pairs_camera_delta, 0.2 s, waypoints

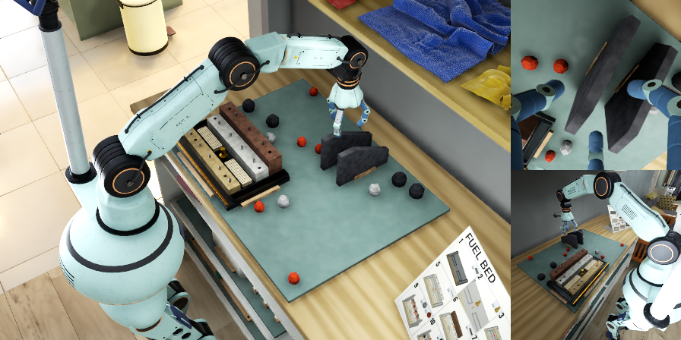R 261 -137 1883, 3 69 72, 56 58 -59, 76, tips 0 -46 147, 40 23 147, -40 23 147. Base. Camera 1436, -5 -69 -72

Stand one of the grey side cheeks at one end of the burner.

position x=+8 y=+7 z=+5 rotation rx=+0.1 ry=+2.0 rz=+1.4 grip=+1 thumb thumb_x=+0 thumb_y=+1 thumb_z=+0 index index_x=+0 index_y=+0 index_z=+0 middle middle_x=+0 middle_y=+0 middle_z=+0 | base forward=+0 left=+0 turn_left=+0.0
